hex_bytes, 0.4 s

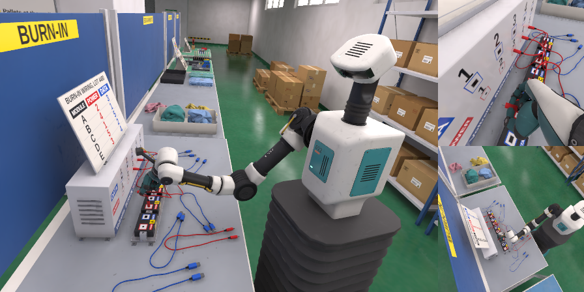R -267 670 865, -44 82 -36, -16 32 93, 0, tips 18 35 106, 20 56 108, 7 45 63, -11 43 56, -22 42 51. Base. Camera 1619, 3 44 90, 100 -8 0

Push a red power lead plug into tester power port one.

9268338A07B68308E4FFF7FD7DC82780181B828800800800800800800800800800800800800
